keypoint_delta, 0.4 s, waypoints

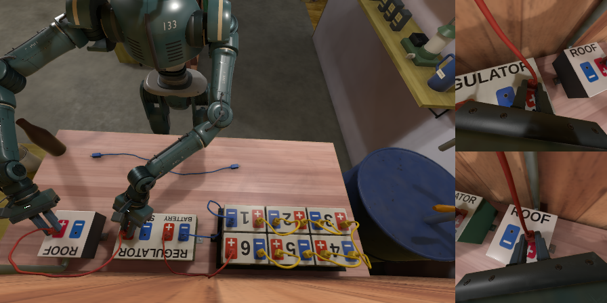R -512 718 108, 32 76 -57, -87 0 -48, 17. L -281 717 103, -34 76 -56, -86 0 52, 17. Base. Camera 836, 5 87 49, 100 -6 0

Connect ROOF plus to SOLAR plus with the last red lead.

R499534499486502496515502512 L499534499517502495490502512 B500500500
